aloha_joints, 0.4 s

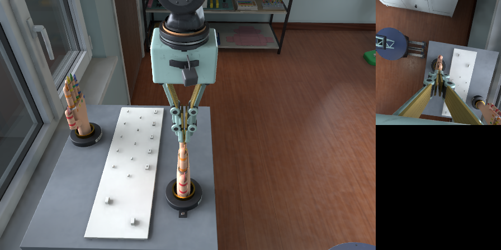R joints 8 44 109 -1 27 -99, 757 -106 1057, 0 -1 -100, 100 2 0, 1. Torso joints 329. Base. Camera 741 404 1544, 1 -74 -67, -100 -2 1
[0.142, 0.764, 1.910, -0.014, 0.463, -1.720, 0.00, 0.329, 0.000, 0.000, 0.000]

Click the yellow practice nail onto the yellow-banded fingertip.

[0.142, 0.763, 1.908, -0.014, 0.467, -1.720, 0.09, 0.329, 0.000, 0.000, 0.000]
